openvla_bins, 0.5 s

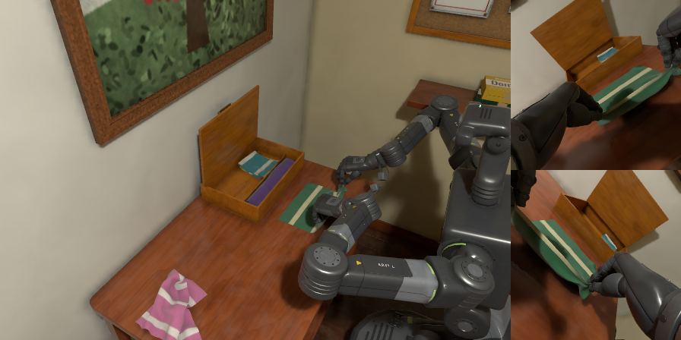R 330 48 1411, -20 67 72, -93 -36 7, 0, tips 14 40 126, 24 50 125, 3 50 127, -13 47 122, -28 49 109. L 231 152 1252, -7 59 81, 74 57 -35, 0, tips 14 -43 125, 20 -54 127, 4 -50 126, -13 -47 121, -28 -49 109. Camera 982, 0 -78 -62

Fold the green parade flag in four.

110 121 135 126 129 135 0 128 128 128 128 128 128 128 128 128 128 128 128 128 128 128 102 119 137 128 128 132 0 128 128 128 128 128 128 128 128 128 128 128 128 128 128 128
